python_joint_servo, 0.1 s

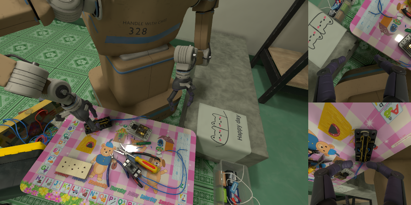R joints 65 87 -77 138 -48 -15 -44, 260 -315 325, 5 35 -94, -99 13 0, 29, tips 0 -23 131, 0 23 131. L joints 43 5 -63 120 5 -112 139, 377 41 352, 35 -6 -93, -18 -98 0, 72, tips 0 45 146, 0 -44 147. Torso joints 17. Camera 638 -340 890, -48 40 -78, 53 84 11
right.servo_j([1.127, 1.518, -1.350, 2.413, -0.841, -0.265, -0.773])
right.gripper.move(0.029)
right.move_thumb(0.000, -0.023, 0.131)
right.move_index(0.000, 0.023, 0.131)
left.servo_j([0.750, 0.090, -1.102, 2.101, 0.093, -1.950, 2.422])
left.gripper.move(0.072)
left.move_thumb(0.000, 0.045, 0.146)
left.move_index(0.000, -0.044, 0.147)
torso.move(0.017)

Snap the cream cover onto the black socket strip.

right.servo_j([1.129, 1.529, -1.346, 2.406, -0.835, -0.239, -0.784])
right.move_index(0.000, 0.022, 0.131)
